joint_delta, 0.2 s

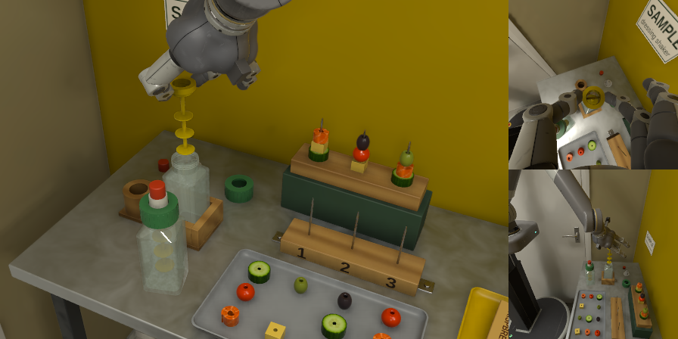R joints 7 32 -7 110 47 58 -55, 632 50 1136, 26 59 -77, 93 -37 4, 34, tips 0 -29 175, 30 94 176, 0 28 177, -30 94 176. Torso joints 937. Base. Camera 58 -377 1500, 71 38 -59, 49 -87 2

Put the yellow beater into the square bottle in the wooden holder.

R507526510503527480475485t500515496i500500500m500478493r500500500 B500500500
